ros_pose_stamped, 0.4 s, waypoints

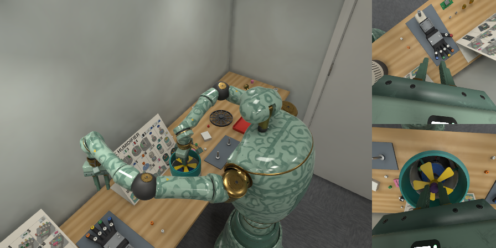R 376 133 214, 2 0 -100, -28 96 0, 20. L 519 502 321, -22 26 -94, 74 67 1, 28. Base. Camera -170 737 1251, 47 -54 -69, -79 -61 -6
right_pose: {position: {x: 0.3764, y: 0.1331, z: 0.2138}, orientation: {x: -0.141, y: 0.990, z: -0.001, w: 0.009}}
right_gripper: {position: 0.0205}
left_pose: {position: {x: 0.5187, y: 0.5019, z: 0.3206}, orientation: {x: -0.396, y: -0.902, z: -0.075, w: 0.156}}
left_gripper: {position: 0.0284}
base: {forward: 0.0000, left: 0.0000, turn_left: 0.000}

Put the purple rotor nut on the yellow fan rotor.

right_pose: {position: {x: 0.3786, y: 0.1359, z: 0.2113}, orientation: {x: -0.143, y: 0.990, z: -0.001, w: 0.008}}
right_gripper: {position: 0.0000}
left_pose: {position: {x: 0.5187, y: 0.5023, z: 0.3204}, orientation: {x: -0.396, y: -0.902, z: -0.075, w: 0.156}}
base: {forward: 0.0000, left: 0.0001, turn_left: 0.000}
